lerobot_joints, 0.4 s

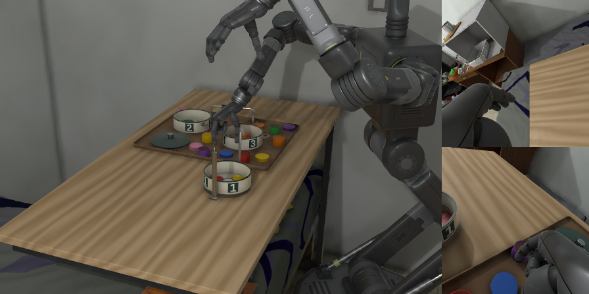R joints 98 51 -123 108 46 -30 85, 498 -171 62, -4 31 -95, 99 11 -1, 40, tips 15 9 124, 15 84 125, 6 44 74, -10 41 66, -21 39 59. L joints 107 44 -49 79 68 -109 25, 525 318 493, 0 0 -100, -100 0 0, 96, tips 15 12 123, 21 -106 124, 4 -106 125, -13 -107 122, -28 -104 102. Torso joints 283. Base. Camera 673 1602 832, -8 -91 -41, -100 9 1
{"right_j1.pos": 97.9, "right_j2.pos": 51.2, "right_j3.pos": -123.2, "right_j4.pos": 107.8, "right_j5.pos": 45.6, "right_j6.pos": -30.2, "right_j7.pos": 85.5, "right_grip.pos": 42, "right_thumb_x.pos": 15.1, "right_thumb_y.pos": 9.1, "right_thumb_z.pos": 124.3, "right_index_x.pos": 15.2, "right_index_y.pos": 84.5, "right_index_z.pos": 125.4, "right_middle_x.pos": 6.2, "right_middle_y.pos": 43.8, "right_middle_z.pos": 73.8, "right_ring_x.pos": -9.9, "right_ring_y.pos": 40.8, "right_ring_z.pos": 65.6, "right_little_x.pos": -21.0, "right_little_y.pos": 39.3, "right_little_z.pos": 59.4, "left_j1.pos": 106.6, "left_j2.pos": 44.0, "left_j3.pos": -49.5, "left_j4.pos": 79.0, "left_j5.pos": 68.1, "left_j6.pos": -109.2, "left_j7.pos": 25.2, "left_grip.pos": 100, "left_thumb_x.pos": 15.0, "left_thumb_y.pos": 12.0, "left_thumb_z.pos": 123.1, "left_index_x.pos": 21.1, "left_index_y.pos": -105.7, "left_index_z.pos": 124.2, "left_middle_x.pos": 4.0, "left_middle_y.pos": -106.2, "left_middle_z.pos": 125.3, "left_ring_x.pos": -12.5, "left_ring_y.pos": -106.9, "left_ring_z.pos": 121.5, "left_little_x.pos": -28.1, "left_little_y.pos": -104.4, "left_little_z.pos": 102.2, "t1.pos": 283.0, "forward.pos": 0.0, "left.pos": 0.0, "turn_left.pos": 0.0}

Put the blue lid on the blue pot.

{"right_j1.pos": 94.1, "right_j2.pos": 51.0, "right_j3.pos": -121.6, "right_j4.pos": 106.5, "right_j5.pos": 41.4, "right_j6.pos": -29.6, "right_j7.pos": 87.5, "right_grip.pos": 42, "right_thumb_x.pos": 15.1, "right_thumb_y.pos": 10.1, "right_thumb_z.pos": 124.3, "right_index_x.pos": 15.3, "right_index_y.pos": 84.6, "right_index_z.pos": 125.4, "right_middle_x.pos": 6.2, "right_middle_y.pos": 43.9, "right_middle_z.pos": 73.2, "right_ring_x.pos": -9.9, "right_ring_y.pos": 40.6, "right_ring_z.pos": 65.0, "right_little_x.pos": -21.4, "right_little_y.pos": 39.3, "right_little_z.pos": 58.8, "left_j1.pos": 106.6, "left_j2.pos": 44.0, "left_j3.pos": -49.5, "left_j4.pos": 79.0, "left_j5.pos": 68.1, "left_j6.pos": -109.2, "left_j7.pos": 25.2, "left_grip.pos": 100, "left_thumb_x.pos": 15.0, "left_thumb_y.pos": 12.0, "left_thumb_z.pos": 123.1, "left_index_x.pos": 21.1, "left_index_y.pos": -105.7, "left_index_z.pos": 124.2, "left_middle_x.pos": 4.0, "left_middle_y.pos": -106.2, "left_middle_z.pos": 125.3, "left_ring_x.pos": -12.5, "left_ring_y.pos": -106.9, "left_ring_z.pos": 121.5, "left_little_x.pos": -28.1, "left_little_y.pos": -104.4, "left_little_z.pos": 102.2, "t1.pos": 283.0, "forward.pos": 0.0, "left.pos": 0.0, "turn_left.pos": 0.0}
